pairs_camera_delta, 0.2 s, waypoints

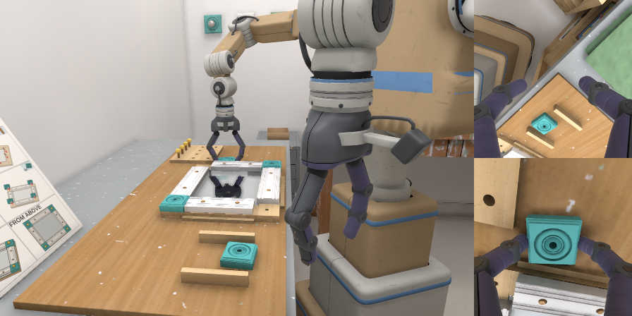R -34 4 1106, 3 95 30, 100 -5 5, 52, tips 0 -34 146, 0 34 146. L 106 90 375, 3 95 31, -78 21 -58, 58, tips 0 37 146, 0 -37 146. Base. Camera 374, -3 -95 -30

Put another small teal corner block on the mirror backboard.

R: position x=+0 y=-3 z=-2 grip=-15 thumb thumb_x=+0 thumb_y=+14 thumb_z=-3 index index_x=+0 index_y=-21 index_z=-5 | L: position x=+0 y=+0 z=+0 grip=-1 thumb thumb_x=+0 thumb_y=+0 thumb_z=+0 index index_x=+0 index_y=+0 index_z=+0 | base forward=+0 left=+0 turn_left=+0.0
